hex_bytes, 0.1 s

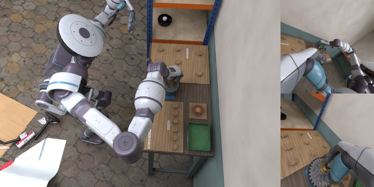R 158 1390 844, -1 100 1, 90 0 43, 38, tips 18 27 153, 33 84 154, 9 85 154. L -150 1190 1128, -52 32 -80, -86 -19 48, 119, tips 21 14 152, 30 -130 154, 6 -130 154. Base. Camera 2341, -2 88 48, 100 2 0

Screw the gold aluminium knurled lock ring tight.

8067FB7FF80A80AA57CF380780E7FA8037F3802800800800800800800800800800000800800800800800800800800800800800800
